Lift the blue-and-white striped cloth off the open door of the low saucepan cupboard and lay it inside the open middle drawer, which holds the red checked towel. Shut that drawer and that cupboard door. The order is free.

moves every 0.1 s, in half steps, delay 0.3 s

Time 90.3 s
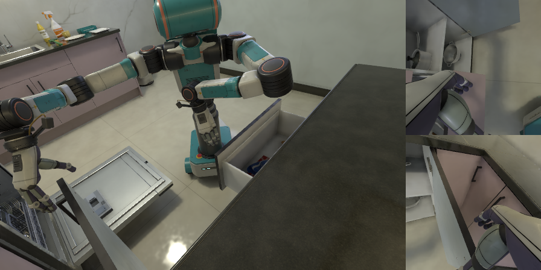C538 R387598336522596519490522403093t515490622i521604619m504605623r488606620l472602598e367567429 L487643432523587543494457590093t515510622i521397619m504395623r487394619l472398598e548570402

L507524508
hold
hold
hold
hold
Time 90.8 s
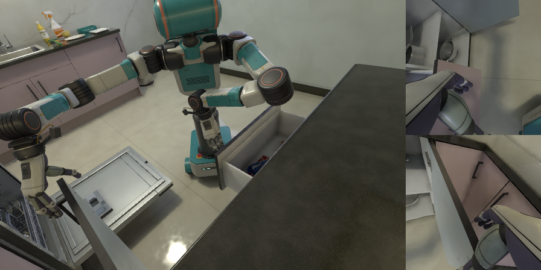C538 R387604336522596519489522403093t515490622i521604619m504605623r488606620l472602598e366570430 L491655436523587543494457590093t515510622i521397619m504395623r487394619l472398598e549578403

hold
R515498519500496500500 L516500488497504499500
R533500539497494499500 L533502473496508500500
R546500554497492499500 L548502462494510501500
R555500561499490498500 L555502455491512500500
R568502565499488498500 L565504448488512500500e572468526
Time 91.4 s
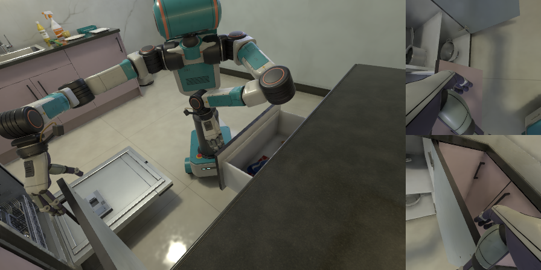C538 R390603340522596518491521403093t515490622i521604619m504605623r488606620l472602598e364571433 L494655433524588541497459591093t515510622i521397619m504395623r487394619l472398598e554577404

R572502563497490499500i500498501 L567504444489510501500l495495498e576466533
R573502558497490499500 L566502445489510501500l495495497
R576502554497488499500 L566502445488510502500l494494497
R579504547497488499500 L565504443486510503500l494494497e586500560
R580504545496490500500i501499501 L566504442486508503500l493493496e591518573
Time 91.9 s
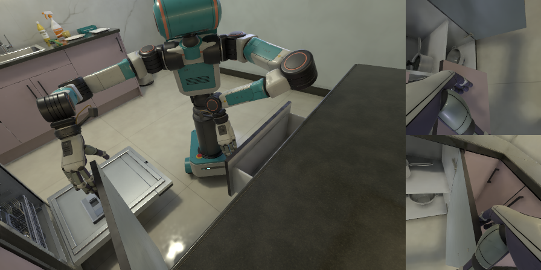C538 R406604355521596518499518402093t515490622i521604619m504605623r488606620l472602598e358572441 L509656421527591531507466594093t515510622i521397619m504395623r488394619l475402600e569570410

R584504540496490500500 L566504442484508504500e584518577
R586506535496490500500 L566504442483506507500
R589506528496490500500 L566504442483506507500
R589506524496490500500 L566504442483506507500l495495497e556510576
R590506518496490500500 L566506442484506509500
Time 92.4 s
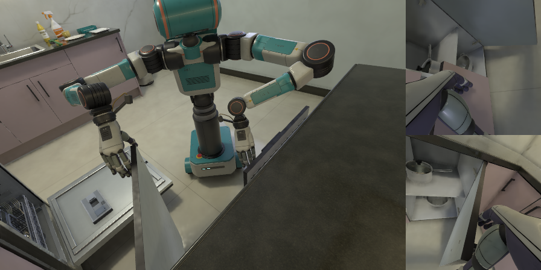C538 R429605368519597515509514401093t515490622i521603619m504605623r488606620l472602598e358573442 L526658406525595517518479596093t515510622i521397619m504395623r488394619l472399599e592571426

R592506513493490499500 L563506444483504510500
R593508507493490499500i501500500 L555504451484502509500l494496497
R593508503494490501500 L547502460489502509500l495497498
R592508497493490499500e558504447 L541502466489502509500
R589508491491490500500i500501500 L534504470490502506500l496501500
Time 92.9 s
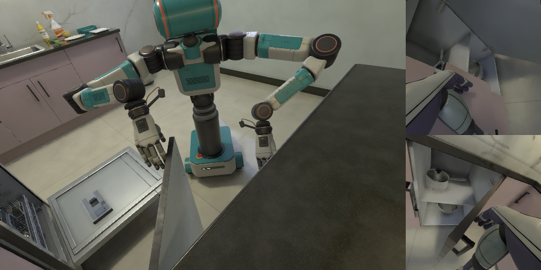C538 R454608373517598511518508402093t515490622i521603619m504605623r488606620l472602598e367576430 L542660391518598501525494597093t515510622i521397619m504395623r488394619l472396597e605572445

R588508485491490500500 L529502474491500505500l496501501
R588510481491492500500 L525502479494500506500l497500500
R582510479491492500500 L512502489l503501501
R578508475492492498500 L503498501l502501501
R571510472492494498500 L496494521l502501501
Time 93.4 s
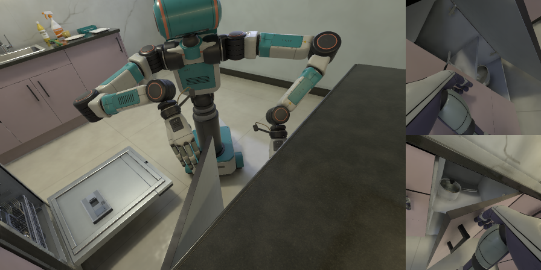C538 R479610370515599506527502404093t515490622i521604619m504605623r488606620l472602598e384578415 L551661382512599493528504596093t515510622i521397619m504395623r488394619l467396597e609573453

R567510472491494500500 L490490544
R561506470491494500500 L488488561
R558506468493494499500 L488488569
R550508467493496499500 L486486570
R545508470493496499500 L485486568500500500500
